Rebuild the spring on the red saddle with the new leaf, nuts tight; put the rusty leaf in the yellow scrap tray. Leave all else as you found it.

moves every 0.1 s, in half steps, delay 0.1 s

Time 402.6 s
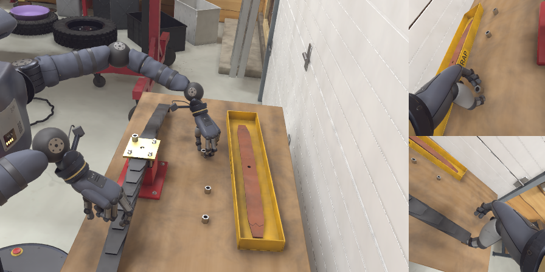C532 R458671425500600500599500490061t515509625i524585626m506585626r490540566l478539560e379647372 L518716567500600501439499579032t516477624i524429626m506429625r490460566l479461559e433645610

hold
Lt499495500i500507499m500505500
hold
Li500507500m500505500
Lt500496500i500505500m500505500
Lt500496500i500505500m500505500
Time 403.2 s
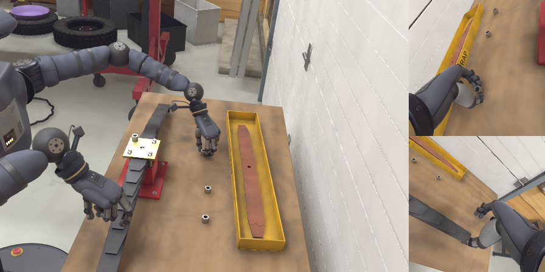C532 R458671425500600500599500490061t515509625i524585626m506585626r490540566l478539560e379647372 L518716567500600501439499579021t515472624i524437626m506435625r490460566l479461559e433645610

Lt500496500i500506500m500505500
Lt500501500i500503500m500505500
Lt500499500m500501500
Lt501491497i499503498m500503498r500500499l500500499
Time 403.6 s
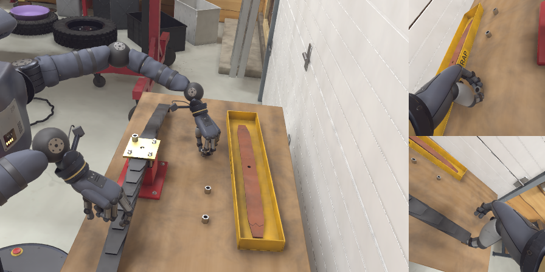C532 R458671425500600500599500490061t515509625i524585626m506585626r490540566l478539560e379647372 L518716567500600501439499579016t515471625i524441626m506440626r490460566l479461559e433645610

Lt502482495i498506498m500505497r500500497l500500497
Lt502480493i498508497m500508496l501500497
Lt501483494r500500497
L498494501i499508497m499510496r500500497l501499498
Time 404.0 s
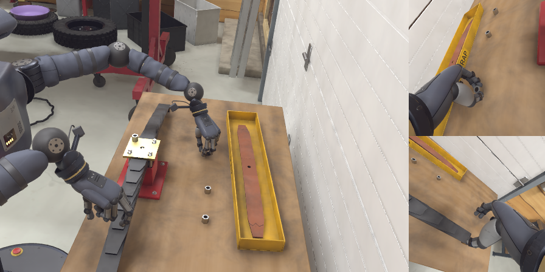C532 R458671425500600500599500490061t515509625i524585626m506585626r490540566l478539560e379647372 L518716567500600501439499579011t516466623i523442625m507439625r490460563l479461557e433645610

L498486501t501484495r500500497l500500498
L496468497500492500500r500500497l500500498
L493446490500478500500r500500497l500500498
L487434484500462500500e477440516
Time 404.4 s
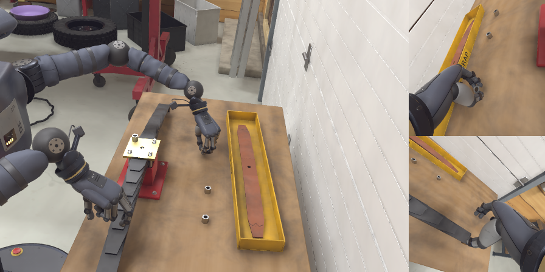C532 R458671425500600500599500490061t515509625i524585626m506585626r490540566l478539560e379647372 L517712566500600501435499576011t516466624i524443625m506439625r490460560l479460554e431640612

L482436478500448500500t500484495r500499498l500499498e476420505
L477444473500440500500e478400484
L476446470500438500500e483390462
L473448469498440501500m500510495r499499499l500499499e485398452
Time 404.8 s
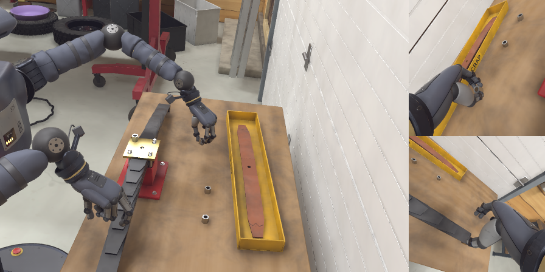C532 R458671425500600500599500490061t515509625i524585626m506585626r490540566l478539560e379647372 L513699562500600501412499547010t516466624i524443625m506439625r491459558l479459552e427621609

L471450465498442501500e485420454
L469454464501442502500e490446462
L464452460501434502500r500499499e496464466
L458444447500420500500e507476461
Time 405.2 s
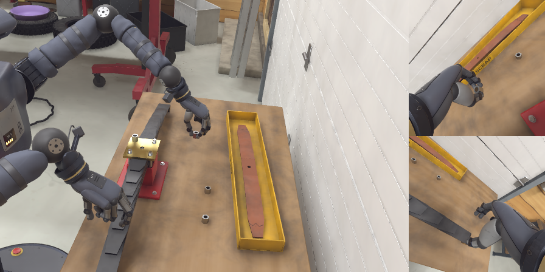C532 R458671425500600500599500490061t515509625i524585626m506585626r490540566l478539560e379647372 L507689554499600501400499506010t515466624i524443625m506439625r490459557l478458552e424608601

L450444436500408500500e521490449
L441458429500398500500e542510432
L437478424498392501500e548510404
L436492423499392503500e542502380
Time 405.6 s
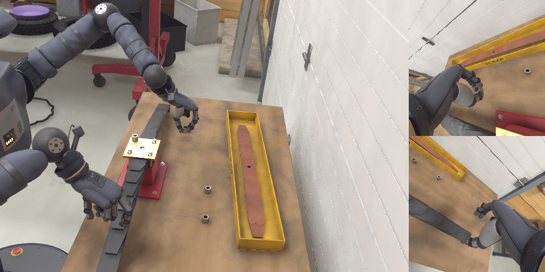C532 R458670425500600500599500490061t515509625i524585626m506585626r490540566l478539560e379647372 L496678541500600500419500442010t515467624i524443625m506439625r490458556l478458551e431607587

L434500423499392503500e532502372
L434502423499390503500e525514377
L436502427499390503500t499484495r500499499e516520386
L446504438499392503500e512524404
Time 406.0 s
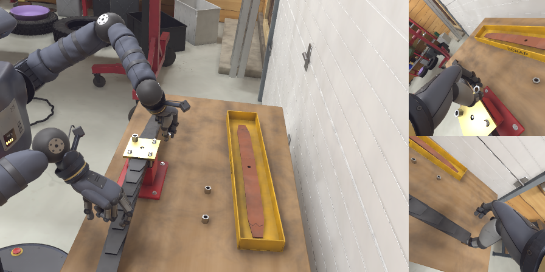C532 R458671425500600500599500490061t515509625i524585626m506585626r490540566l478539560e379647372 L483678525501600500484500401010t515467624i524443625m506439625r490458556l478458551e436609562

L456504448499396503500e511528429
L468506463497416504500e500510442
L478510475497442504500e477482438
L489508488496468502500e477480455
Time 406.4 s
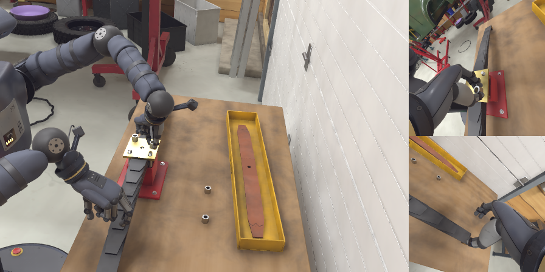C532 R458671425500600500599500490061t515509625i524585626m506585626r490540566l478539560e379647372 L474679516500600501549500413010t515467624i524443625m506439625r490457556l478458551e435610547

L495504494e490492480
L500504500
hold
hold
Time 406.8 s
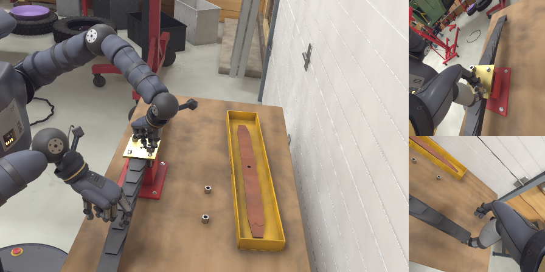C532 R458671425500600500599500490061t515509625i524585626m506585626r490540566l478539560e379647372 L473680515500600499556500417010t515467624i524443625m506439625r490457556l478458551e433609545

hold
Lt500484494i499505498
hold
L501502502
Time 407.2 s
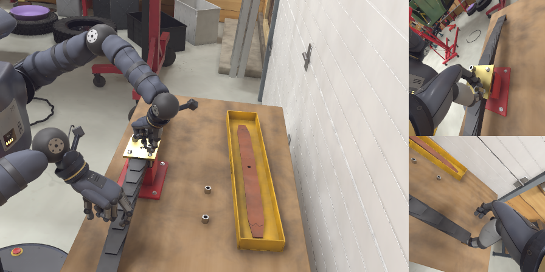C532 R458671425500600500599500490061t515509625i524585626m506585626r490540566l478539560e379647372 L473680515500600499556499417010t515467624i524443625m506439625r490457556l478458551e433609545

L500504504
L500506504
L501506502
L500508500
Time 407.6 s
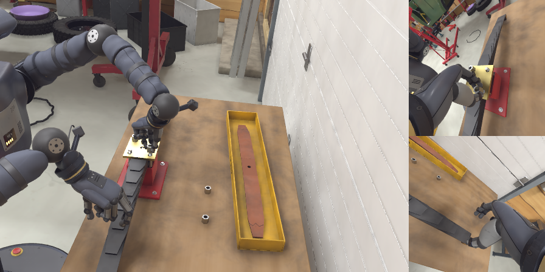C532 R458671425500600500599500490061t515509625i524585626m506585626r490540566l478539560e379647372 L474681515500600499556499417010t515466624i524443625m506439625r490457556l478458551e434609545

L500510500
L500510500
L500508500
hold
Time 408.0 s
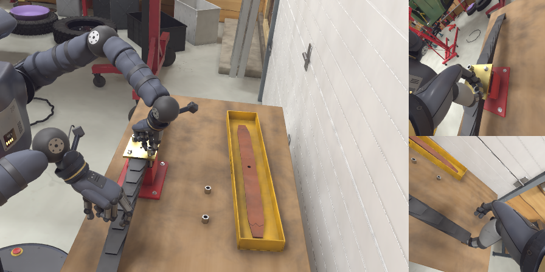C532 R458671425500600500599500490061t515509625i524585626m506585626r490540566l478539560e379647372 L474683515500600499556499417010t515467624i524443625m506439625r490457556l478458551e434610545

hold
L498502501500510500500
L498502501500524500500e504500512
L497502499500544500500e509504527
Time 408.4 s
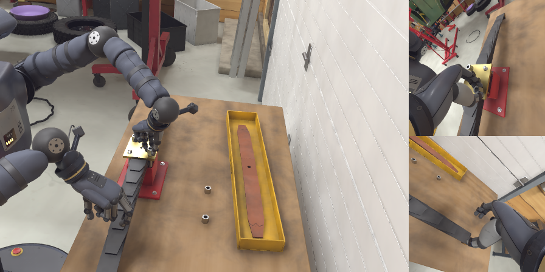C532 R458671425500600500599500490061t515509625i524585626m506585626r490540566l478539560e379647372 L474683515500600499552500415010t515467624i524443624m506440625r490457556l478458551e434610546

L497502499500562500500e513506538
L499502498500586500500
L499502498500606500500
L497502499500616500500
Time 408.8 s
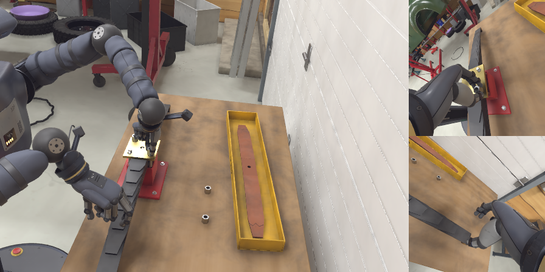C532 R458671425500600500599500490061t515509625i524585626m506585626r490540566l478539560e379647372 L474683515500600500493500400010t515467624i524443624m506440624r490457556l478458551e435608554

L497502499500618500500e499492581
L497502499500618500500e509514601
L497502499500618500500
L497502499500618500500
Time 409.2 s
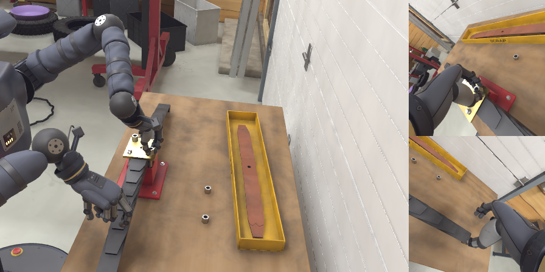C532 R458671425500600500600500490061t515509625i524585626m506585626r490540566l478539560e379647372 L474683515499600500427500432010t516467624i524443625m506439625r490457556l478458551e435608573

L497502499500616500500t498484494m500510496e483516612
L496502500498616501500
L496502502498616501500e476536608
L496502502498606501500
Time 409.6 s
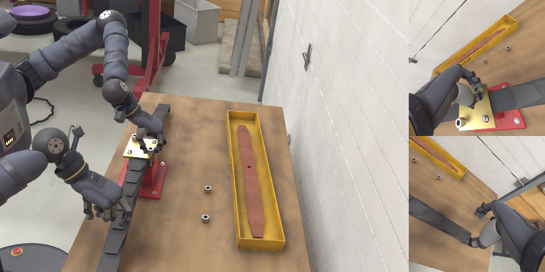C532 R458671425500600500599500490061t515509625i524585626m506585626r490540566l478539560e379647372 L473683514499600501400499509010t515466623i524443624m506439625r490457556l478458551e431613595

L496502502499594498500
L498502501499586498500
L498500501498582501500
L498500501498578501500e507560528
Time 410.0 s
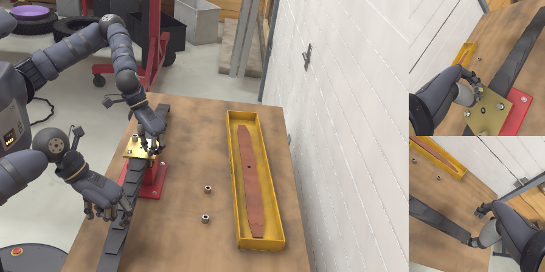C532 R458671425500600500599500490061t515509625i524585626m506585626r490540566l478539560e379647372 L473683515500600501429499570010t514466623i524443624m506439625r490457556l478458551e429622607

L500500500500580500500e521588519
L499502503500586500500e528594502
L500502504500592500500
L501502502500600500500
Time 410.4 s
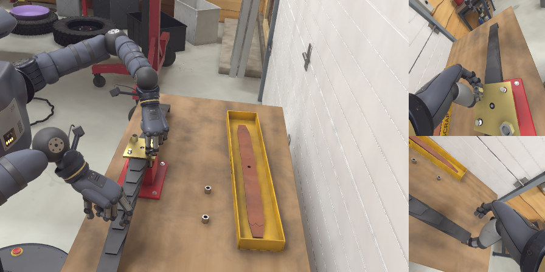C532 R458671425500600500599500490061t515509625i524585626m506585626r490540566l478539560e379647372 L472683515500600501481499598010t514467623i524444624m506439625r490457556l478458551e434639608

L501502502500606500500
L501502502500612500500e544524419
L501502502502616499500
L502502499502618499500e538504393
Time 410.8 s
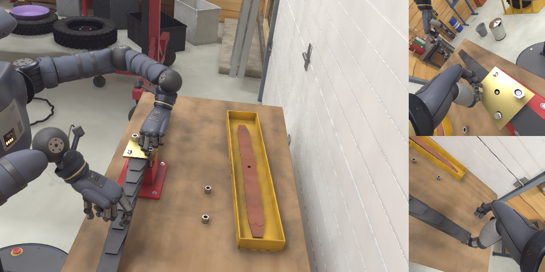C532 R458670425500600500599500490061t515509625i524585626m506585626r490540566l478539560e379647372 L473683516501600500555500583010t514467623i524444624m506439625r490457556l478458551e442645593

L502500499502618499500
L502502499502610499500e521480395
L501502497502602499500e508452409
L499500498504596498500t500483494i499503499m499511495e496424417
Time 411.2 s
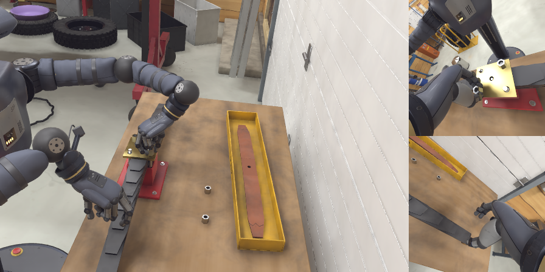C532 R458671425500600500599500490061t515509625i524585626m506585626r490540566l478539560e379647372 L473684516500600498599500517010t514467623i524444624m506439625r490457556l478458551e447641572

L499500498504596498500e485408418
L501500497504596498500e478414421
L499500498504584498500e480440443
L499500498503566496500e486464467
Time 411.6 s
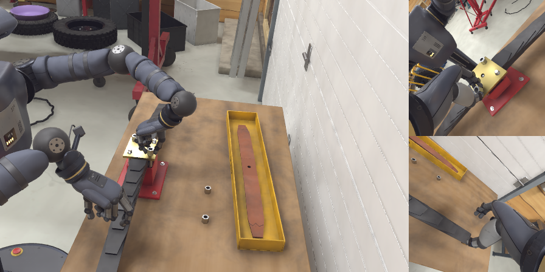C532 R458671425500600500599500490061t515509625i524585626m506585626r490540566l478539560e379647372 L474684516499600499587500451010t516467624i524443624m506440624r490457556l478458551e444625557

L499500498502540499500
L497500499502518499500
hold
hold
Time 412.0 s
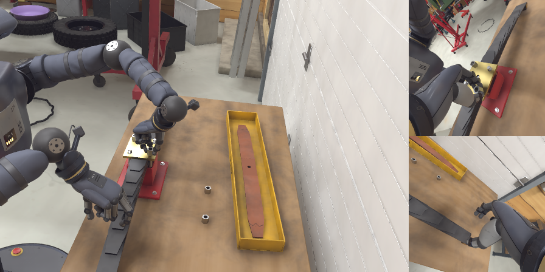C532 R458671425500600500599500490061t515509625i524585626m506585626r490540566l478539560e379647372 L474684516499600499572500431010t516467623i524443624m505440624r490457556l478458551e443623556

L496500497501494497500t497486496m500508497
L497500495501488497500t499494499i500502500m500503499
L497500495502482499500t500501500i500499500m500499500
L497500495502474499500t500502500i500498500m500499500
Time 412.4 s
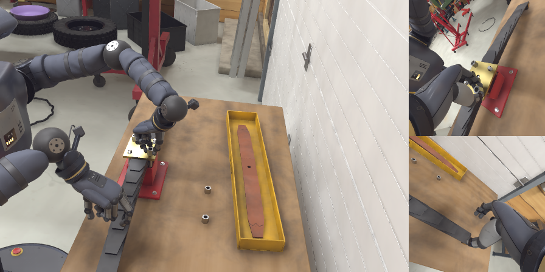C532 R458671425500600500599500490061t515509625i524585626m506585626r490540566l478539560e379647372 L474684515499600499576500435011t517467624i524442625m506439625r490457556l478458551e443624556

L499500498501456497500t499503499i500497499m500498499e503502510
L501500502503438496500t499503499i499498499m500496499
L501500502502414499500t499504500i499495500m500495500r500501504l500501501
L501500502500394500500t499503501i499494500l501502505e508524574
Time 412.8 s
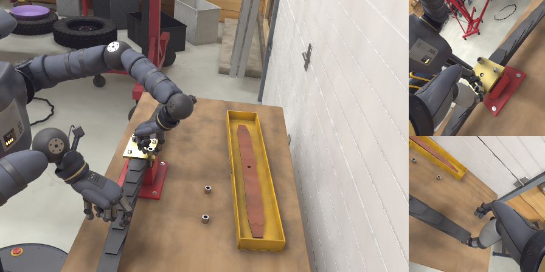C532 R458671425500600500599500490061t515509625i524585626m506585626r490540566l478539560e379647372 L473684515500600499597500475021t516472623i524437625m506435624r490458556l478459551e444626560

L502500504500386500500r500502507l500501504
L500500504500384500500m501499501l500501503e494524613
L500498504502384499500r500500503l500500502e485526620
L500498504500384500500r500500502
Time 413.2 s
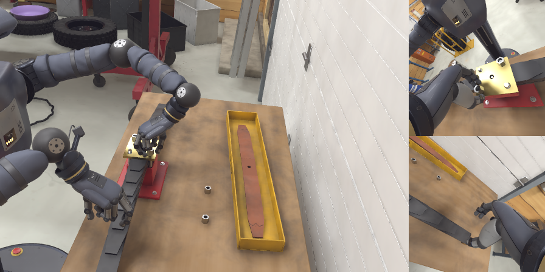C532 R458671425500600500599500490061t515509625i524585626m506585626r490540566l478539560e379647372 L473684515500600500589500546026t515474624i524432625m506433625r490460563l478460556e443631582

L499498503499384498500i500500501m500499500r500500502l500500502e459480606
L498498501499384498500
L498498501499386498500r500500502l500500502e445446573
L498500501499390498500
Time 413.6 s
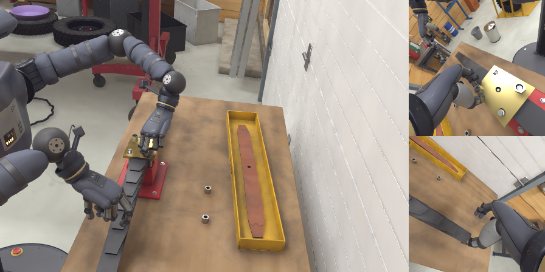C532 R458671425500600500600500490061t515509625i524585626m506585626r490540566l478539560e379647372 L473684515500600501524499597027t515474624i524432626m506432625r490459565l478460558e434625601

L498500501499398498500l501500501e445408515
L496498497499408498500
L496498497500418500500l501501501e445374436
L497498499500434500500
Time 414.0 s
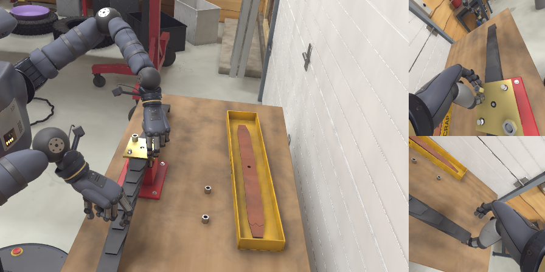C532 R458671425500600500599500490061t515509625i524585626m506585626r490540566l478539560e379647372 L473684515500600501455499589027t515474624i524432626m506432625r490459566l479460559e423603597

L501498502500446500500e458420427
L501500502500452500500e475456450
L501500502500452500500e485472463
L500500500500448500500e491478464
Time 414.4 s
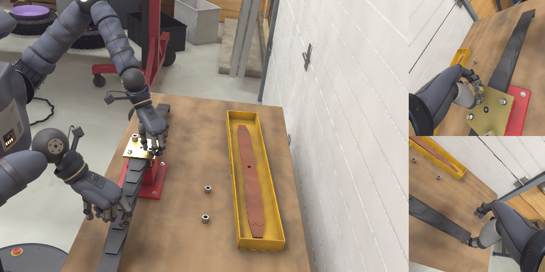C532 R458671425500600500599500490061t515509625i524585626m506585626r490540566l478539560e379647372 L473684515500600501424499565027t515474624i524432626m506432625r490459566l479461560e416591585

L499500498500438500500e500490469
L501498497500430500500e514506479
L501500497500420500500e532522484
L502500499500406500500e552542478
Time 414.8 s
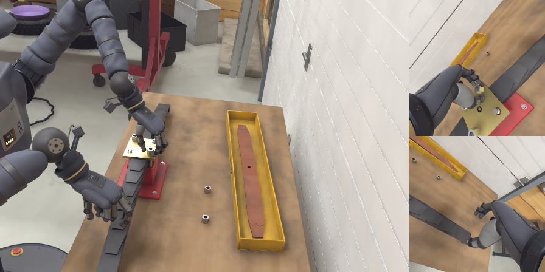C532 R458671425500600500599500490061t515509625i524585626m506585626r490540566l478539560e379647372 L473683515499600501403499524027t515474624i524432626m506432625r490459566l479461560e419591580

L502500499500392500500e561550460
L502500499500384500500e556548438
L499500498500384500500e561564440
L497502499500384500500e555568441
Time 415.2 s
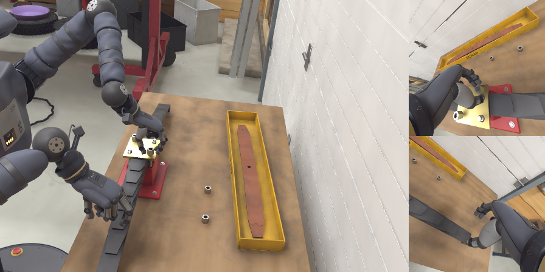C532 R458671425500600500599500490061t515509625i524585626m506585626r490540566l478539560e379647372 L473683515500600500415500448027t515474624i524432626m506432625r490459566l479461560e431602570

L499504503501384502500
L500502500501384502500e517530424
L499500498501384502500
L499500498500386500500e513532451
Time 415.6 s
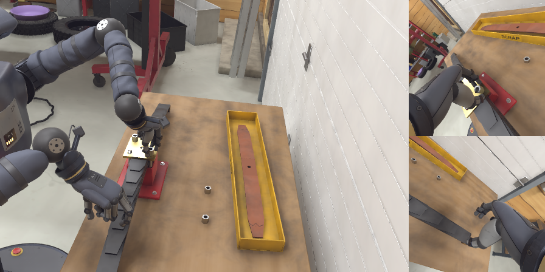C532 R458671425500600500599500490061t515509625i524585626m506585626r490540566l478539560e379647372 L473683515500600500482500402027t515474624i524432626m506432625r490459566l479461560e437611557

L501502502500394500500e508522458
L501502502500416500500e485488447
L501498502500442500500e470468441
L499494498499470498500
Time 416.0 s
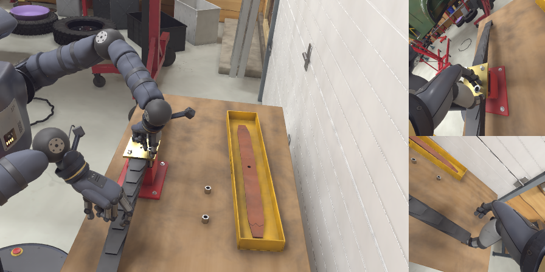C532 R458671425500600500599500490061t515509625i524585626m506585626r490540566l478539560e379647372 L473684515500600500550500413027t515474624i524432626m506432625r490459566l479461560e435610546

hold
L501502502
hold
L500500500498502501500t500495500i500506500m500505500
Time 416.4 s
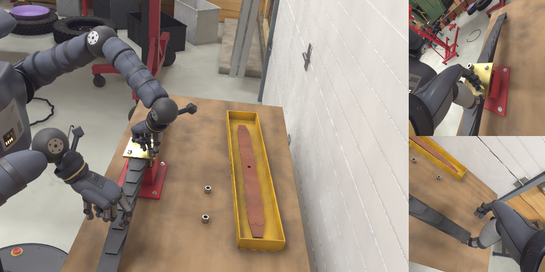C532 R458671425500600500599500490061t515509625i524585626m506585626r490540566l478539560e379647372 L474683515500600500557499418027t515474624i524432626m506432625r490459566l479461560e434610545

L497500499500506500500
L498500501500510500500i500506500m500505500
L500500500500512500500t500496500i500506500m500505500
L501500502500512500500t499501500i500506500m500505500e505504509
